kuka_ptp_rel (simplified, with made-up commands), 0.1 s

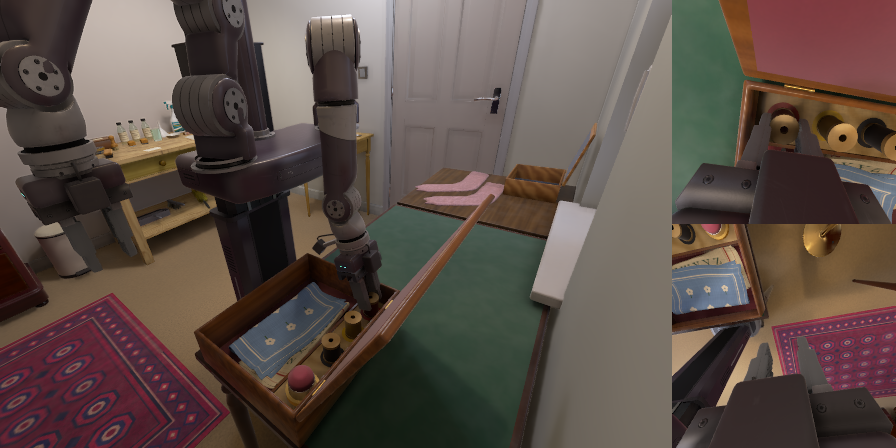R joints 74 -19 56 105 -1 38 -73, 132 -444 1053, -1 0 -100, 0 -100 0, 34. L joints -52 62 14 99 68 -14 -18, 343 -96 812, 28 0 -96, -2 -100 -1, 33. Torso joints 790. Base. Camera 611 -526 1269, -56 69 -47, 80 60 -6

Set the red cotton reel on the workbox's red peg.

R: PTP_REL {A1 -0.19, A2 0.30, A3 0.11, A4 0.03, A5 -0.01, A6 -0.41, A7 0.45}
L: PTP_REL {A1 -0.03, A2 0.34, A3 0.12, A4 -0.37, A5 -0.13, A6 -0.03, A7 0.17}
L: GRIP(22.9)
SET_torso({t1 2.2})
